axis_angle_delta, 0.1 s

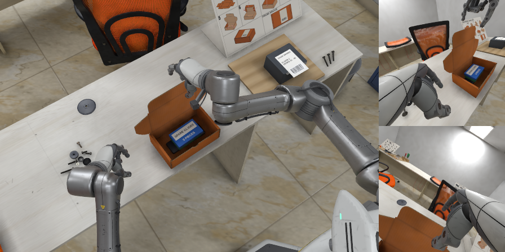R 734 51 287, 32 14 -94, 94 8 33, 49, tips 11 6 134, 16 95 135, 7 47 80, -11 43 71. L 638 306 145, -15 -40 -90, -94 34 0, 31, tips 13 -18 134, 16 -83 136, 7 -47 80, -11 -44 71. Base. Camera 120 372 1302, 41 -24 -88, -52 -86 -1

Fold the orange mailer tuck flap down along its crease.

right position: 0.2 0.2 -0.9; rotation: -0.67 -0.74 0.01 0.5; gripper: 3.7; thumb: 0.2 0.9 0.0; index: 0.0 -0.9 0.0; middle: 0.0 0.0 0.0; ring: 0.0 0.0 0.0
left position: 0.0 0.0 0.0; gripper: 3.1; thumb: 0.0 0.0 0.0; index: 0.0 0.0 0.0; middle: 0.0 0.0 -0.1; ring: 0.0 0.0 -0.1
base: 0.0 0.0 0.0
